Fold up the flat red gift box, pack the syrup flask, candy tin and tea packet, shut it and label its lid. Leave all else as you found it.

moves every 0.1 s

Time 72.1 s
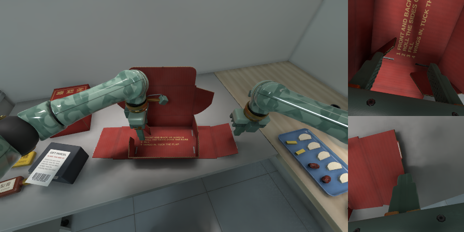C548 R560623337491599511600509502000e614564278 L468617338499600501501501400070e409567297 E500548

R514527501500500501500 L493501493493499499510
R508527500 L493500492491500500500e499499500
R504523500500500501500 L493498492491500500511
R501513500 L493497493491500500500
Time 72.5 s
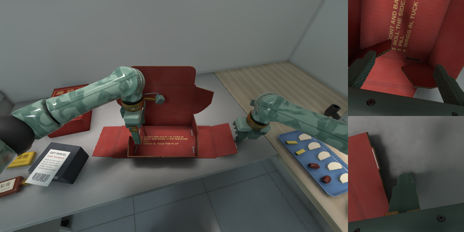C548 R565634337489599511599511502000e614568275 L466615335500600492501492400091e408566297 E500548

R500504500 L492496495491499500507
L491496496491499499500
L489497498493500499504
L488499498496500500500
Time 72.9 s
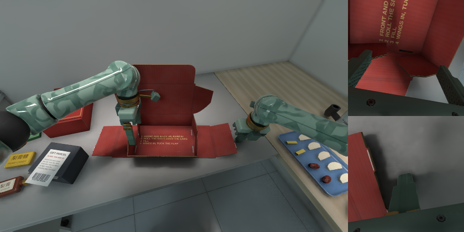C548 R565635337489599511599511502000e614569274 L462613333501598482502482402101e406563297 E500548

L487501499
L492504499503500500500
L497506499506500500500
L500506501505500500500
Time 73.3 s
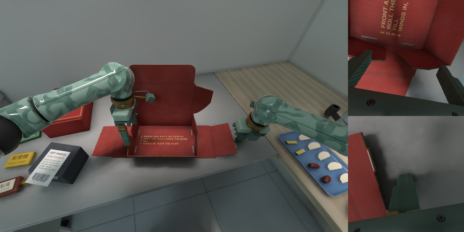C548 R565635337489599511599511502000e614569274 L458614333500599485501485401101e403564295 E500548

L500505504502499500489
L500506505502500500500
L500507506502500500477
L501507506503500500500
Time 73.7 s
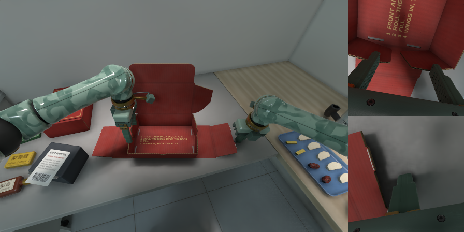C548 R565635337489599511599511502000e614569274 L458615335500599490501490401076e403565295 E500548

L501508506505500500490
L501509505505500500500
L501509503505500499491
L500510502503500499500
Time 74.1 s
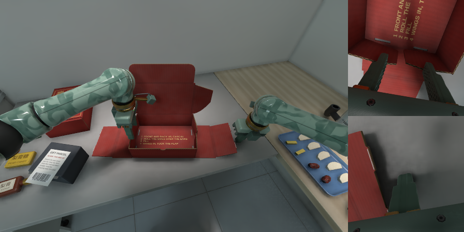C548 R565635337489599511599511502000e614569275 L459616337500600498502498400054e402567294 E500548

L500509501502500500500
hold
hold
L500509498499501499497
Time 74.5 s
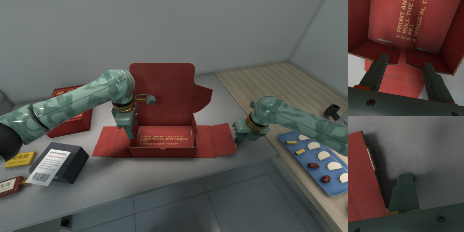C548 R565635337489599511599511502000e614569275 L459616338499600501502501400054e402567294 E500548

R499500501
R493496501500501503500 L500508498499501500500
R485491502500501506500 L500508498499501500500
R484487501500500510500
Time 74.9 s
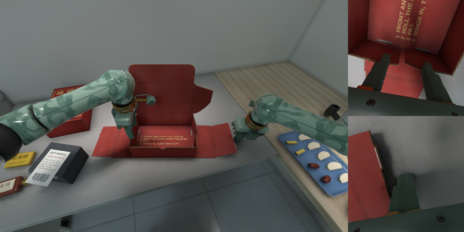C548 R562633337485598511599515501000e614569275 L459616337499600500501500400049e402567293 E500548

R485483501500500513500
R486479500500499515500
R484475500500499517500
R481471500499499519500
